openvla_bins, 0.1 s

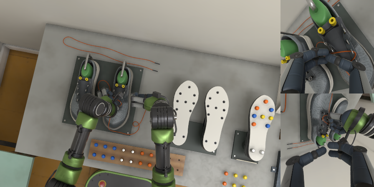R -14 10 1252, -63 -26 73, -77 18 -61, 2, tips 0 -10 129, 12 9 131, -12 9 131. L -132 9 1367, -1 -38 92, 63 72 30, 0, tips 0 5 128, 12 -5 130, -12 -5 129. Base. Camera 1452, -1 -13 -99

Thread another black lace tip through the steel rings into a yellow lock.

128 128 128 128 128 128 4 128 128 128 128 128 128 128 128 128 130 128 128 125 142 126 0 128 128 128 128 128 128 128 128 128 128 128 128
